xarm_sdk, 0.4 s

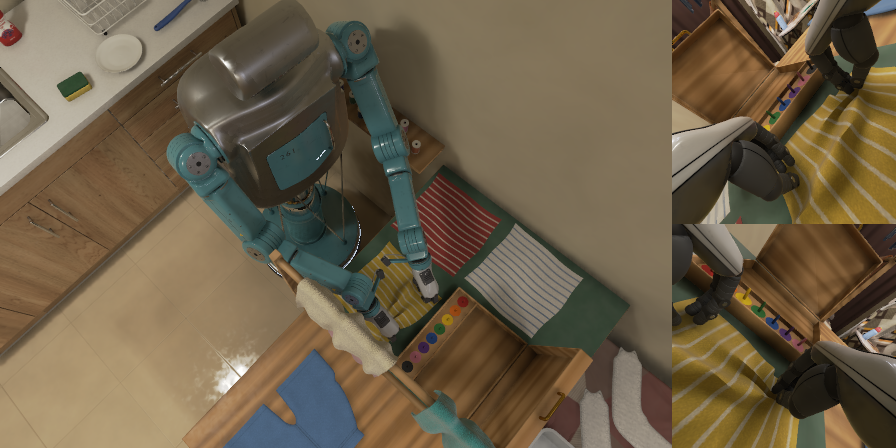R 594 -113 817, 2 0 -100, 100 -1 2, 0, tips 11 47 121, 20 51 124, 5 57 125. L 590 40 818, 3 0 -100, -98 19 -3, 10, tips 15 -35 124, 21 -60 125, 4 -60 125. Base. Camera 697 -296 2226, -30 19 -94, 66 75 -6
right.set_servo_cartesian([593.7, -113.3, 817.2, 179.0, 0.0, 89.3])
right.set_gripper_position(0)
right.move_thumb(10.7, 46.8, 121.0)
right.move_index(20.5, 50.9, 124.0)
right.move_middle(5.0, 56.6, 124.9)
left.set_servo_cartesian([590.2, 40.5, 817.7, -178.5, 0.2, -100.8])
left.set_gripper_position(92)
left.move_thumb(15.0, -34.9, 123.7)
left.move_index(21.2, -60.1, 125.3)
left.move_middle(4.2, -60.5, 125.2)
base.move(0.0, 0.0, 0.0)

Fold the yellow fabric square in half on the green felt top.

right.set_servo_cartesian([593.8, -112.3, 816.2, 179.1, -0.1, 89.3])
right.move_thumb(19.1, 71.7, 106.9)
right.move_index(19.7, 31.9, 113.9)
right.move_middle(4.8, 45.0, 119.2)
left.set_servo_cartesian([591.3, 40.7, 829.7, -180.2, 0.0, -100.8])
left.set_gripper_position(126)
left.move_thumb(14.9, -32.5, 124.3)
left.move_index(21.2, -61.5, 125.7)
left.move_middle(4.2, -60.9, 125.6)
